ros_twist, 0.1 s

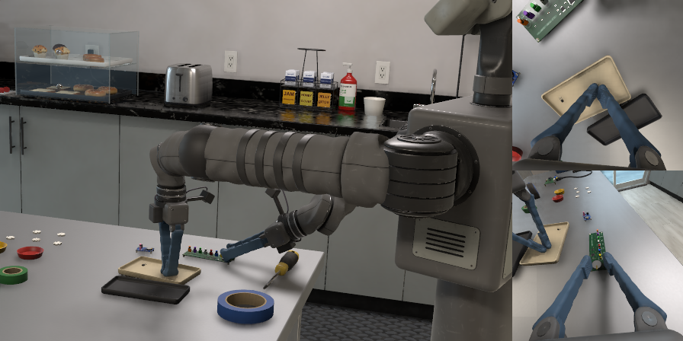R 615 -86 26, 83 24 -50, 28 -96 0, 24. L 659 79 16, 0 0 -100, -88 48 0, 0. Camera -397 1285 615, 56 -80 -22, -81 -58 5

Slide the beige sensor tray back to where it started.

right_twist: {linear: {x: 0.033, y: 0.039, z: 0.000}, angular: {x: -0.01, y: -0.01, z: -0.52}}
right_gripper: {position: 0.024}
left_twist: {linear: {x: 0.044, y: -0.001, z: 0.000}, angular: {x: 0.00, y: 0.00, z: 0.00}}
left_gripper: {position: 0.000}
